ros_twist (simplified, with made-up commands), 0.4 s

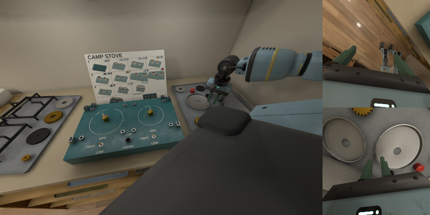R 316 -570 57, 1 1 -100, 97 25 1, 23. L 370 329 244, 0 0 -100, 0 -100 0, 110. Base. Head -41 46. Camera 156 -52 473, 53 -45 -72, -65 -76 0

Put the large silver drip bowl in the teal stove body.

right_twist: {linear: {x: -0.002, y: 0.000, z: -0.028}, angular: {x: 0.00, y: 0.00, z: -0.01}}
right_gripper: {position: 0.023}
left_twist: {linear: {x: 0.000, y: 0.000, z: 0.000}, angular: {x: 0.00, y: 0.00, z: 0.00}}
left_gripper: {position: 0.110}
cmd_vel: {linear: {x: 0.000, y: 0.000}, angular: {z: 0.000}}
head: {pan: 0.00, tilt: 0.00}
